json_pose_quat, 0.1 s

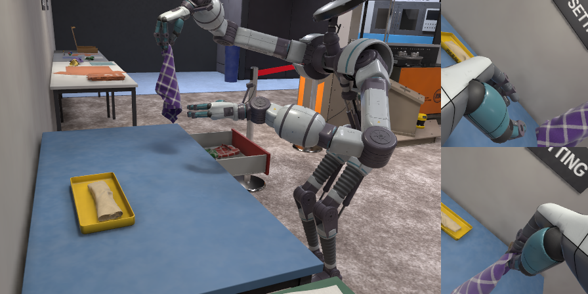R 910 -32 1313, 21 0 -98, 96 21 21, 0, tips 18 50 153, 31 61 154, 5 62 154. L 830 125 1087, 56 -82 -13, -83 -56 0, 40, tips 21 -28 153, 29 -88 155, 6 -89 154. Base. Camera 1294 1514 1433, -36 -87 -33, -93 37 4
{"right": {"position": [0.910, -0.032, 1.313], "rotation": [0.083, 0.626, 0.773, 0.068], "gripper": 0.000, "thumb": [0.018, 0.050, 0.153], "index": [0.031, 0.061, 0.154], "middle": [0.005, 0.062, 0.154]}, "left": {"position": [0.830, 0.125, 1.087], "rotation": [0.310, 0.664, -0.352, 0.583], "gripper": 0.040, "thumb": [0.021, -0.028, 0.153], "index": [0.029, -0.088, 0.155], "middle": [0.006, -0.089, 0.154]}, "base": [0.000, 0.000, 0.000]}

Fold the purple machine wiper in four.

{"right": {"position": [0.912, -0.030, 1.314], "rotation": [0.111, 0.573, 0.810, 0.051], "thumb": [0.025, 0.083, 0.139], "index": [0.028, 0.040, 0.144], "middle": [0.007, 0.050, 0.149]}}
